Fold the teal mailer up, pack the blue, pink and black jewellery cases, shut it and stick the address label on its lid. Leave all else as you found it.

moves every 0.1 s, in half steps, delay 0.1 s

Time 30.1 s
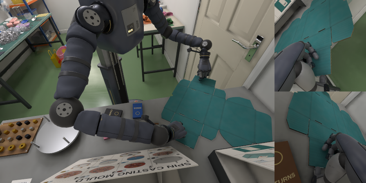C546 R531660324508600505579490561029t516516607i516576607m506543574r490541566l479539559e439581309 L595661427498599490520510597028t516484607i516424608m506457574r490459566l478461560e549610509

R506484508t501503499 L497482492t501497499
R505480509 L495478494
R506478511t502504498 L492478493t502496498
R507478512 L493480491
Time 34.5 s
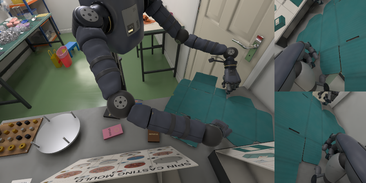C546 R575655320516599501573487567027t516518607i516576607m506543574r490541566l479539559e479587318 L622658390507598484520515597027t516482606i516424608m506457574r490459566l478461560e567603470

L494504489
L492500486
R500502500 L491500489
R502508499 L495500494
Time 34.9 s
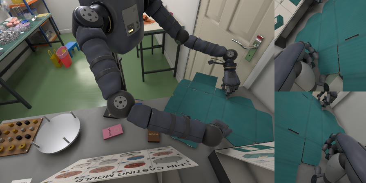C546 R575655320516599501573487567027t516518607i516576607m506543574r490541566l479539559e479587318 L621660388507598484520515597027t516482606i516424608m506457574r490459566l478461560e566603468

R504514499 L499502498
R506516498 L501502502
R505516496 L501504502
R504518499500498500500
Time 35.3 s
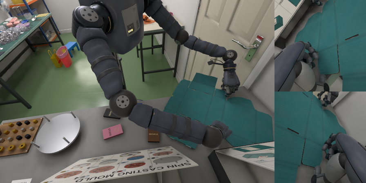C546 R576657319516599501573487567027t516518607i516576607m506543574r490541566l479539559e481588320 L621660387507598484520515597027t516482606i516424608m506457574r490459566l478461560e566603467

R504516499 L501506502
R504510499
Lt500501501
Lt500502501
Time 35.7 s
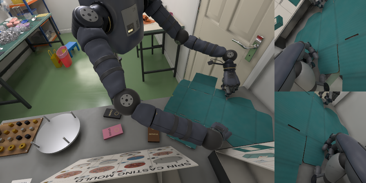C546 R577660319517599502572487568027t516518606i516576607m506543574r490541566l479539559e484589322 L621660387507598484520514597026t516481606i516424608m506457574r490459566l478461560e566603467

hold
hold
R502504503 L499506498
R503504508t500499500e500496497 L496506495
R506504511 L494506492
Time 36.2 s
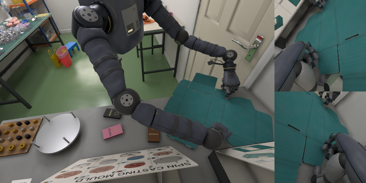C546 R577660320516599501572487568027t516518606i516576607m506543574r490541566l479539559e484589322 L621660387507598484520514597027t516482607i516424608m506457574r490459566l478461560e566603467

R506502511 L494504489t500501500
R504496512 L495500491
R505490509502502499500 L497494492t501499500
R505484509t502503499 L495486494
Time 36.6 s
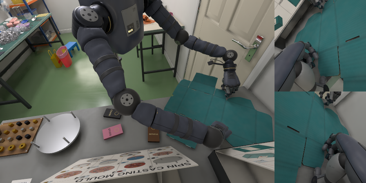C546 R577660320516599501572487568029t515515607i516576607m506543574r490541566l479539559e484588322 L621659386507599484520514597030t515485607i516424608m506457574r490459566l478461560e566603467

R505480509 L494480492500500500500t502497499
R506476511 L493476491t503496498
R507474515t502504498 L490474487
R509474518t502505498 L488476484t503495497
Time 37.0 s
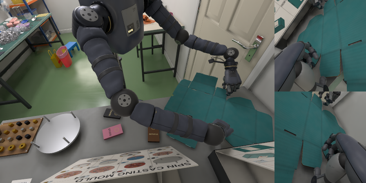C546 R578655321517599501573487567030t516515608i516576607m506543574r490541566l479539559e482587320 L620655386508599485520513597030t514485608i516424608m506457574r490459566l478461560e566603468

R510476520t502505497 L486476483t504494497
R513478523 L486478478t504494497
R515480526t502505497 L483484475t504495497
R517486528t502504498 L482488474
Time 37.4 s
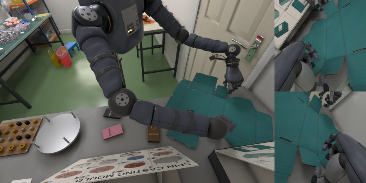C546 R579649323517599501573487567027t516518606i516576607m506543574r490541566l479539559e481585318 L619649384508599485520513597026t516482606i516424608m506457574r490459566l478461560e567602468

R517492528 L481494472
R515502529503498500500t502501500 L481504472497504502500t503500500
R516508530503494498500 L479512473495508504500
R515516532506492495500t502498501 L477520474494510502500t502503502
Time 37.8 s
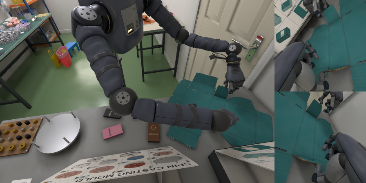C546 R582645328517598502572486568023t516522604i516576607m506543574r490541566l479539559e483583318 L616644379507598483522515596022t517477604i516424608m506457574r490459566l478461560e567602467

R516524533508492494500t502497502 L475526474492512503500t502505502
R513530533509490493500t502495502 L474532477489514506500
R512534531511490491500t502493503 L474536480488514507500t503508503
R509538528514490492500t503490504 L475538481488514507500t504511504
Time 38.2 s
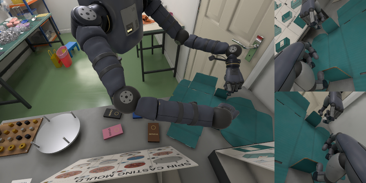C546 R585644335523597508566478572019t516526604i516576607m506543574r490541566l479539559e485585321 L610645374503597476531522593022t517478605i516424608m506457574r490459566l478461560e566602463

R512520529516490488500t501493502 L479512476481516505500t501506502
R508506529515488486500t500497501 L474506483481518505500
R505510529513486485500 L473512485482518506500t499501500
R508520524513486487500t499500500 L480518485485516507500
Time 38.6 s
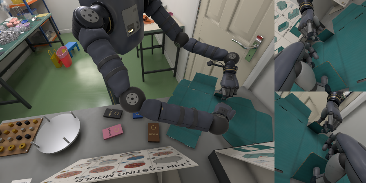C546 R588649341530593521557465574030t517515607i516576607m506543574r490541566l479539559e488591326 L605649369495593464541535584031t518486608i516424608m506457574r490459566l478461560e564604459

R511526517511486491500t499502499 L486524483488514507500t499498500
R510528515508488494500 L489528483489514506500
R507522515506490495500t499502499 L490524487492512503500t499497499
R501498504500500500500t500502500 L497498500500500500500t499498499
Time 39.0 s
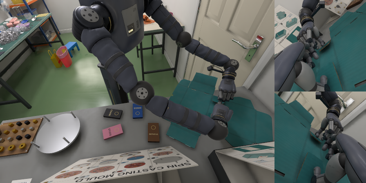C546 R590654346533589531547456576029t516516607i516576607m506543574r490541566l479539559e496592335 L601654365486589456548545576029t517484607i516424608m506457574r490459566l478461560e565599451

R495472491495510504500e455504459 L507472509506490498500t499498499
R492454483492514506500t500501500e443496443 L510456513509484495500
R495438487490516510500e449480441 L512438509513480495500
R485430491487516515500e452464439 L504430515519482495500
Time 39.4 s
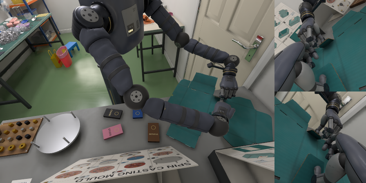C546 R589647344532591525554461575027t516518607i516576607m506543574r490541566l479539559e491592330 L603647367492591460542539582027t516482606i516424608m506457574r490459566l478461560e564602455

R463432498488512520500e449454438 L486430534523488497500
R442438504492508522500 L471438553524492502500
R429444507493508523500 L462446562525494506500
R437456506494506522500 L466458554522496506500
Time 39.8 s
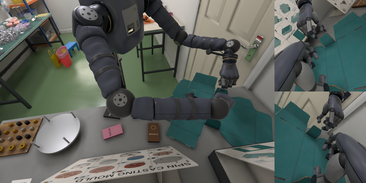C546 R579633343519597514565476572027t516518607i516576607m506543574r490541566l479539559e480583316 L599633376496597476535524591027t516482606i516424608m506457574r490459566l478461560e565604468

R465478504 L481480528
R493496501501500504500
hold
hold
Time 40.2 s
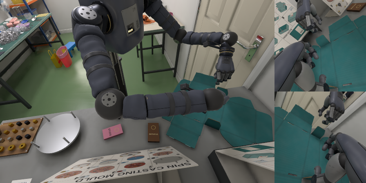C546 R572629343512599512568483571027t516518607i516576607m506543574r490541566l479539559e474577311 L596629382495598483533518593027t516482606i516424608m506457574r490459566l478461560e566604474

hold
L498498501
R498498501 L498496501
hold
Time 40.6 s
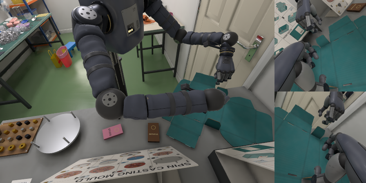C546 R572629344512599512568483571027t516518607i516576607m506543574r490541566l479539559e474577311 L596629382494598483533518593027t516482606i516424608m506457574r490459566l478461560e566604473

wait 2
Lt500500501i500500501
Lt501503506i499495508m499499507r500501502
Lt502511514i501484515m498490530r500503518l501503510
Lt500522516i502474514m498462547r498483546l500495533
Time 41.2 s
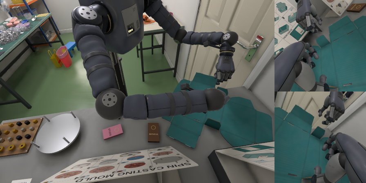C546 R572629344512599512568483571027t516518607i516576607m506543574r490541566l479539559e474577311 L596629382494598483533518593030t516484610i516421613m506456578r490460567l478461560e566604473

Lt497526511i505480509m498441542r497444553l496466548
Lt498519504m499447522r498438537l491438534
Li503498501m500475504r500453511l492444512
Lt500503499i501498499m500489499r500479499l498469496
